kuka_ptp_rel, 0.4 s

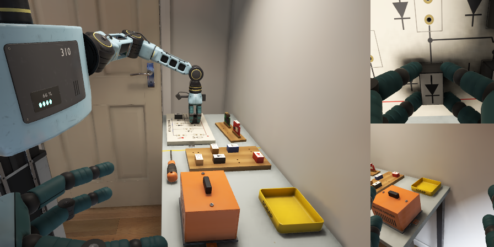R joints -12 5 45 140 -89 88 -133, 382 -258 256, 69 71 -17, 71 -70 -2, 112, tips 19 -66 131, 19 66 131, -19 66 131, -19 -66 131. L joints 49 98 -74 85 98 -65 -91, 335 601 41, 1 0 -100, -22 98 -1, 17, tips 19 15 130, 19 -18 130, -19 -16 130, -19 18 130. Torso joints 704. Base. Camera 481 -428 435, -17 91 -37, 98 19 1

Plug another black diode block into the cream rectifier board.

R: PTP_REL {A1 -0.12, A2 -0.11, A3 0.25, A4 -0.19, A5 0.25, A6 0.10, A7 -0.34}
L: PTP_REL {A1 0.20, A2 0.66, A3 0.51, A4 0.93, A5 -0.14, A6 -0.62, A7 0.45}
L: GRIP(3.2)
L: SET_thumb({thumb_x 0.1, thumb_y 16.3, thumb_z 8.5})
L: SET_index({index_x 0.0, index_y -24.8, index_z 14.2})
L: SET_middle({middle_x 0.0, middle_y -24.7, middle_z 15.5})
L: SET_ring({ring_x 0.0, ring_y 24.0, ring_z 15.5})
SET_torso({t1 0.9})
